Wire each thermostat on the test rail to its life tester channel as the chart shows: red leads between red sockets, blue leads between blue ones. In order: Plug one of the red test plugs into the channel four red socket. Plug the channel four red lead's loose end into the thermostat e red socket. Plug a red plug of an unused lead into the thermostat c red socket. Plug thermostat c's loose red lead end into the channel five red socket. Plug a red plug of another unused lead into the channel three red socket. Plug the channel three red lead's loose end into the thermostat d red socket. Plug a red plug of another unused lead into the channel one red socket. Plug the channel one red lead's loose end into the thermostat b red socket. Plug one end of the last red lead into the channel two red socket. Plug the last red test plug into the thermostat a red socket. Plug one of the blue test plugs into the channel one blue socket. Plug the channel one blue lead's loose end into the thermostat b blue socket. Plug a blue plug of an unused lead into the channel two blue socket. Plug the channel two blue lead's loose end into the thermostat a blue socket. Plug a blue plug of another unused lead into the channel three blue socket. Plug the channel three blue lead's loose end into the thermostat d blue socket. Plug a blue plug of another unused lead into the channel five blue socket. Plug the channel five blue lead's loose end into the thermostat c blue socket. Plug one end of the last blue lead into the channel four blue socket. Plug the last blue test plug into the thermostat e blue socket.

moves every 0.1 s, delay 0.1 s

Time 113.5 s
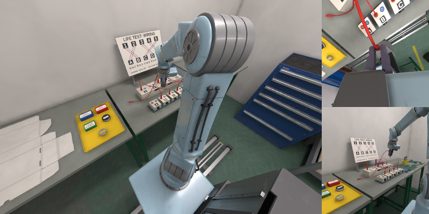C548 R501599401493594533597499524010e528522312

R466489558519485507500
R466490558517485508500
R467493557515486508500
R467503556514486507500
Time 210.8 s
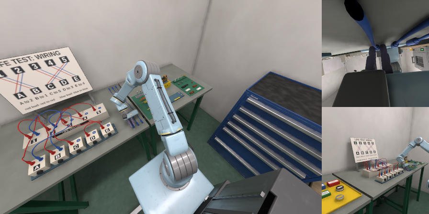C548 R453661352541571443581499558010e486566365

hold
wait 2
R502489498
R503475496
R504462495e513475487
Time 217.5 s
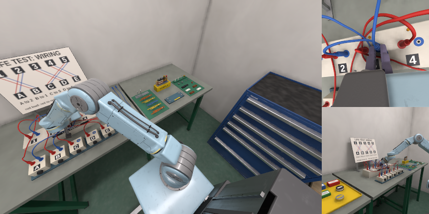C548 R355642354457569558581501559010e445561320

R500498500500500500510
hold
R500499500
hold
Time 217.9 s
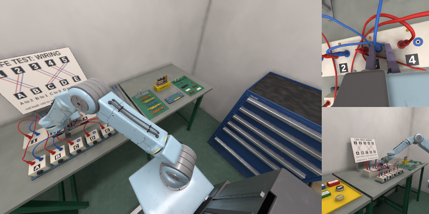C548 R355641354457569558581501559020e445561320

R500500499
R503493494
R505485489
R506473489
R505463492
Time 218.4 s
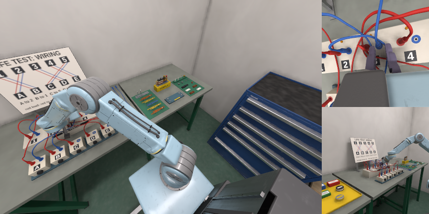C548 R357637351457569558581501559021e448556317

R503451495e519480498
R502444498
R503442504501499497500
R506442511503497493500
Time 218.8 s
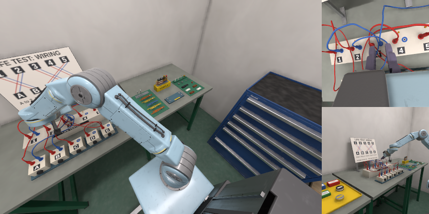C548 R358614350458569558581500559021e456547316

R513456525506493487500
R520472540508490481500
R523485547508488477500
R523495546508486475500
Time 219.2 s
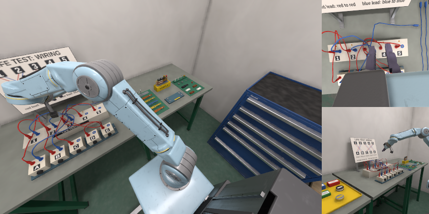C548 R365597362467573560571477567021e461545320

R522499543508485474500
R521500541507485474500
R520501538506485474500e498511517
R520501537505485473510
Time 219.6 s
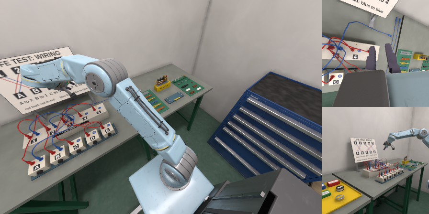C548 R375596381482576563539447575021e461549327

R519501535503485473500
R517500534502485474500
R518503534501485474500
R518506533500485474500
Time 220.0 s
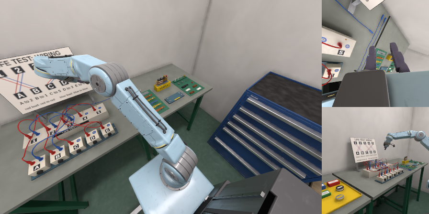C548 R383597397499577563498437577031e458555333

R518512532499484473500
R515520529497484473500
R511530520496485474500
R507539511495485474500
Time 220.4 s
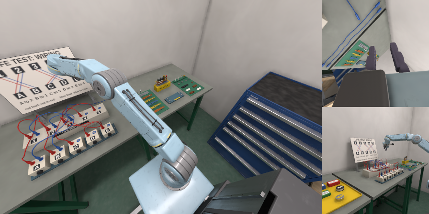C548 R390604410515577563455449573031e453566338

R504545504494485474500
R502550500493486475500
R501552500493488477500
R502553501493489480500
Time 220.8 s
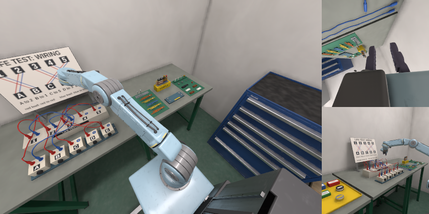C548 R392624411531573560426479564031e445580340

R504548505495492486500e493530509
R508540509497495492500
R508530511498498496500
R506521509
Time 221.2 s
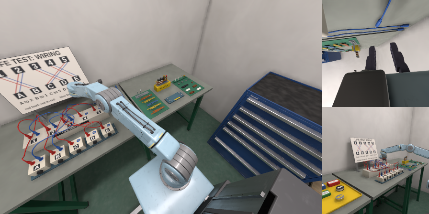C548 R394644414539571559417499556031e443591344

R504511506
hold
hold
hold
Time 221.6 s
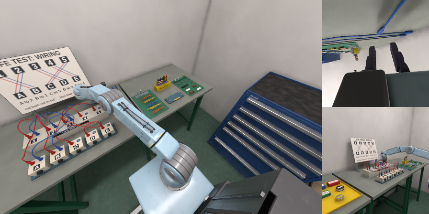C548 R395648416539571559417499556031e443593345

R504507507500499501500
R508515515500498501500
R511519519500498500500
R510519517500498500500
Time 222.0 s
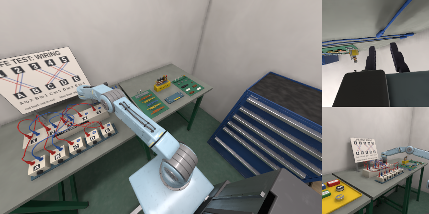C548 R398654422538571559416499554031e445595348

R508516513
R506515510
R504511507
R503508505
